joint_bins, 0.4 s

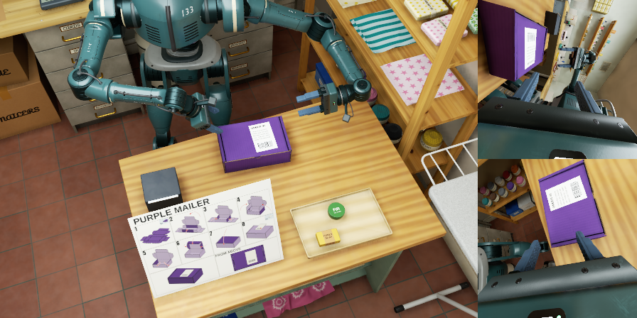R joints 88 11 -90 89 108 -60 -23, 406 134 1047, -18 56 -81, 98 12 -13, 70. L joints 1 70 1 73 151 -98 -5, 380 421 1066, 13 -98 -15, 4 -15 99, 70. Torso joints 454. Base. Camera 1459 197 2442, -54 0 -84, 5 100 -3

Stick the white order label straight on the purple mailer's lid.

133 143 128 144 132 127 130 163 128 130 130 127 130 126 130 163 126 128 128 128
